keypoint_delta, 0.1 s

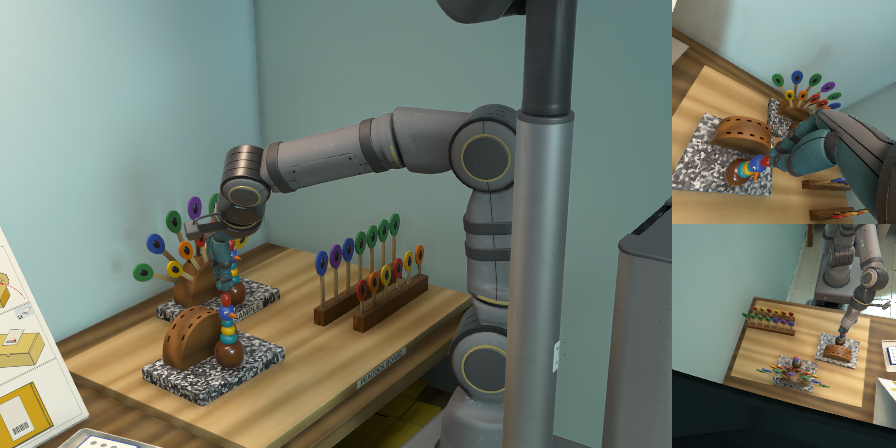R -175 543 1224, 0 100 0, -40 0 91, 0, tips 12 34 104, 18 40 105, 4 39 105. Base. Camera 717, -1 35 94, 100 2 0

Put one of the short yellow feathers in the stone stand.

R500496500499501499499501499t501509497i499496498m500500500 B500500500
